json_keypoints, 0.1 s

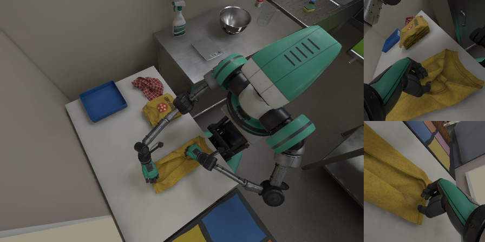R 617 -44 846, 12 -1 -99, 5 100 0, 23, tips 16 28 125, 21 66 126, 4 66 126, -12 66 121, -28 68 109. L 348 -11 858, 0 -3 -100, -7 100 -3, 23, tips 15 -28 124, 21 -66 126, 4 -66 125, -12 -66 122, -28 -68 109. Base. Camera 613 160 1916, -28 -34 -90, -83 55 5
{"right": {"points": [602.3, -42.5, 965.2, 616.0, -65.3, 846.1, 618.2, -21.9, 846.0], "thumb": [15.5, 27.6, 124.6], "index": [21.3, 66.0, 125.7], "middle": [3.9, 65.9, 125.5], "ring": [-12.4, 66.1, 121.4], "little": [-27.7, 68.5, 109.0]}, "left": {"points": [347.9, -7.3, 978.2, 346.1, 10.7, 857.6, 349.1, -32.4, 858.9], "thumb": [15.0, -27.6, 124.4], "index": [21.0, -65.7, 125.5], "middle": [4.0, -66.1, 124.9], "ring": [-12.3, -66.1, 121.7], "little": [-27.5, -68.0, 109.1]}, "base": [0.0, 0.0, 0.000]}

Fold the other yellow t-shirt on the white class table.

{"right": {"points": [604.6, -36.5, 964.5, 616.8, -58.9, 845.2, 618.9, -15.5, 845.2], "thumb": [15.4, 27.5, 124.7], "index": [21.0, 65.9, 125.9], "middle": [3.9, 66.0, 125.5], "ring": [-12.7, 66.3, 121.4], "little": [-27.9, 67.9, 109.2]}, "left": {"points": [347.2, -2.9, 977.2, 345.6, 19.0, 857.2, 348.5, -24.0, 857.1], "thumb": [14.9, -27.6, 124.3], "index": [21.0, -65.5, 125.5], "middle": [4.1, -66.5, 124.6], "ring": [-12.3, -66.2, 121.6], "little": [-28.2, -67.8, 109.6]}, "base": [0.1, 0.0, 0.000]}
